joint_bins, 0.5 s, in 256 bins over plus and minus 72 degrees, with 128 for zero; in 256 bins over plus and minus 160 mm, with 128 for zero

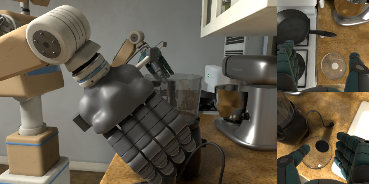R joints 35 59 58 -102 77 -136, 661 -566 166, 54 30 -78, 48 -88 0, 77, tips 0 -53 181, 43 50 183, 14 50 183, -14 50 183, -43 50 183. L joints 40 15 106 13 -108 105, 657 229 213, 58 0 -82, 0 -100 0, 156, tips 0 97 180, 43 -93 183, 14 -93 183, -14 -93 183, -43 -93 183. Torso joints 604. Camera 684 -971 346, -14 97 -18, 99 14 0

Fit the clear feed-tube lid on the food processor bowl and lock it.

128 124 125 125 125 126 117 128 132 128 128 126 128 128 126 128 128 127 128 128 127 128 128 128 128 128 128 128 255 128 128 128 128 128 128 128 128 128 128 128 128 128 128 128 128
